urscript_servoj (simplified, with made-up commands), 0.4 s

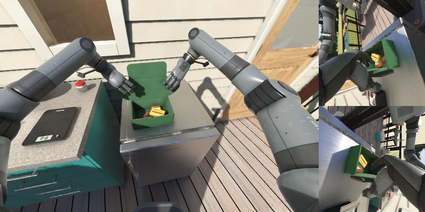R joints 78 40 -50 59 116 -93 -128, 673 -81 190, 38 43 -82, -87 47 -16, 66, tips 17 5 124, 27 87 125, 6 88 125, -16 88 121. L joints 60 60 -39 89 113 -83 -108, 630 172 189, 50 -27 -82, 68 71 17, 67, tips 17 -5 124, 27 -88 125, 6 -89 125, -16 -89 121. Torso joints 635. Base. Head -1 45. Camera 132 -1 543, 71 -1 -70, -2 -100 0
right: servoj([1.3647, 0.6900, -0.8663, 1.0315, 2.0254, -1.6266, -2.2257])
right: rq_move(79)
right: set_thumb([0.017, 0.005, 0.124])
right: set_index([0.027, 0.087, 0.125])
right: set_middle([0.006, 0.088, 0.125])
right: set_ring([-0.016, 0.088, 0.121])
left: servoj([1.0545, 1.0545, -0.6772, 1.5607, 1.9765, -1.4439, -1.8831])
left: rq_move(77)
left: set_thumb([0.017, -0.005, 0.124])
left: set_index([0.027, -0.088, 0.125])
left: set_middle([0.006, -0.089, 0.125])
left: set_ring([-0.016, -0.089, 0.121])
set_torso([0.635])
set_base([0.000, 0.000, 0.0000])
set_head([-0.0195, 0.7791])

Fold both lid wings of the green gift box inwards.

right: servoj([1.2866, 0.7739, -0.8364, 1.1372, 2.1137, -1.4891, -2.0113])
right: rq_move(110)
right: set_thumb([0.017, 0.014, 0.124])
right: set_index([0.027, 0.081, 0.125])
right: set_middle([0.006, 0.085, 0.125])
right: set_ring([-0.016, 0.084, 0.121])
left: servoj([0.9488, 1.1162, -0.6205, 1.6444, 2.0164, -1.2766, -1.6994])
left: rq_move(118)
left: set_thumb([0.017, -0.017, 0.124])
left: set_index([0.027, -0.081, 0.125])
left: set_middle([0.006, -0.084, 0.125])
left: set_ring([-0.016, -0.084, 0.121])
set_base([0.000, 0.000, 0.0002])
